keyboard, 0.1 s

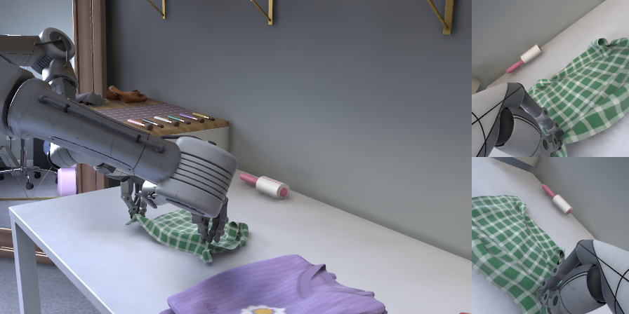R -69 534 1294, 1 100 3, 49 -3 87, 0, tips 19 50 132, 26 54 136, 5 46 133, -11 51 132. L -255 534 1448, 2 100 2, -75 3 -66, 0, tips 18 -48 133, 27 -58 137, 5 -44 130, -12 -51 131. Base. Camera 588, 0 26 97, 100 0 0

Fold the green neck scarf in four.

R> r4 e1 L> d1 r4 w1
